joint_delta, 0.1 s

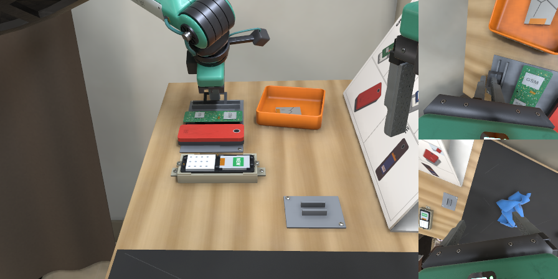R joints -30 127 27 96 121 -80 21, 561 -450 213, 0 0 -100, 0 -100 0, 110. L joints 94 21 -104 95 -111 99 -137, 630 123 31, 27 45 -85, -45 -72 -53, 13. Torso joints 515. Camera 213 -684 452, 38 77 -51, 88 -47 -5

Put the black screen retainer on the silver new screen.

R500500500500500500500500 L498500498498498498500500
